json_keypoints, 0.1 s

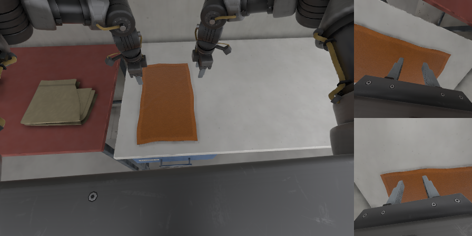R 620 -147 950, 16 2 -99, -99 -6 -16, 49. L 599 126 950, 15 1 -99, 99 6 15, 49. Base. Camera 114 -4 1443, 47 -4 -88, -7 -100 0
{"right": {"points": [601.2, -148.9, 1068.3, 654.1, -144.4, 955.2, 585.9, -148.9, 944.3]}, "left": {"points": [580.9, 124.5, 1068.1, 633.2, 128.4, 954.8, 565.2, 124.1, 944.2]}, "base": [0.0, 0.0, 0.000]}

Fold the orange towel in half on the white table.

{"right": {"points": [596.2, -135.9, 1035.2, 643.9, -133.2, 919.8, 575.2, -136.1, 912.1]}, "left": {"points": [581.5, 125.8, 1035.3, 629.3, 128.2, 920.0, 560.8, 124.9, 912.2]}}
